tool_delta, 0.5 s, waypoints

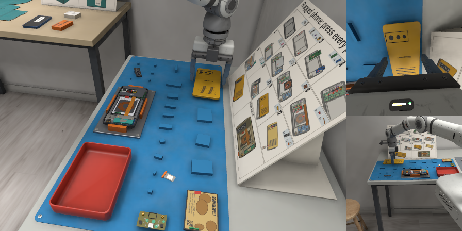R 129 381 650, 0 100 -1, 99 0 -17, 88. Camera 407, 3 64 77, 100 -5 0

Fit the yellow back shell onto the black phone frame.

R500500504500500500492
